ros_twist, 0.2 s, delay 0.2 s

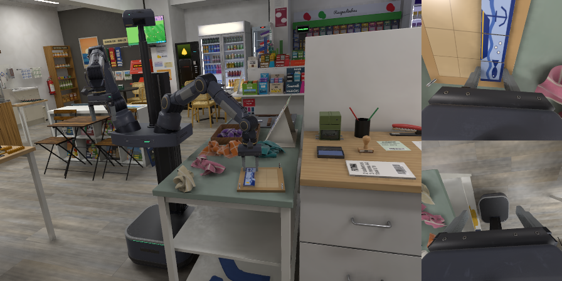R 446 5 306, 0 0 -100, 0 -100 0, 110. L 322 708 25, 0 0 -100, 14 -99 0, 49. Base. Camera 1628 980 576, -90 -32 -28, -31 95 -8

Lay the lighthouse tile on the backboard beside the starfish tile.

right_twist: {linear: {x: 0.000, y: 0.000, z: 0.000}, angular: {x: 0.00, y: 0.00, z: 0.00}}
right_gripper: {position: 0.110}
left_twist: {linear: {x: 0.002, y: 0.001, z: 0.009}, angular: {x: 0.00, y: 0.00, z: 0.00}}
left_gripper: {position: 0.064}
cmd_vel: {linear: {x: 0.000, y: 0.000}, angular: {z: 0.00}}
